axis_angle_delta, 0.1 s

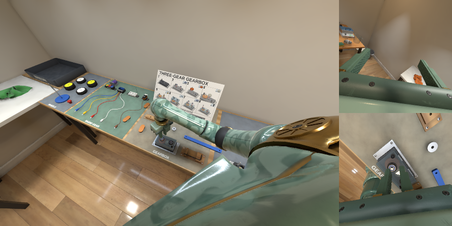R 409 -182 86, -1 1 -100, 19 -98 -1, 19. L 222 635 609, 32 95 -7, 91 -28 29, 110. Base. Head -31 48. Camera 106 -41 640, 57 -34 -75, -52 -85 0

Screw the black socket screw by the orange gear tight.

right position: 1.6 0.2 -0.2; rotation: 0.00 0.00 1.00 7.0
left position: 0.0 0.0 0.0
base: 0.0 0.0 0.0
head: 0.1 0.0
